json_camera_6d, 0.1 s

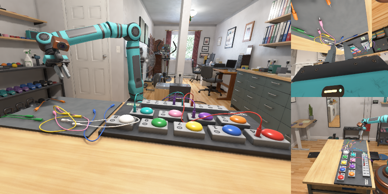R -427 -111 742, 52 84 -12, 55 -22 81, 25. Base. Camera 289, 3 -96 -29
{"arm": {"position": [-0.427, -0.111, 0.742], "rotation": [-0.655, 0.489, 0.576, 0.546, -0.221, 0.808], "gripper": 0.025}, "base": [0.000, 0.000, 0.000]}

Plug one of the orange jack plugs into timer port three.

{"arm": {"position": [-0.472, -0.067, 0.774], "rotation": [-0.648, 0.563, 0.514, 0.460, -0.249, 0.852], "gripper": 0.025}, "base": [0.000, 0.000, 0.000]}
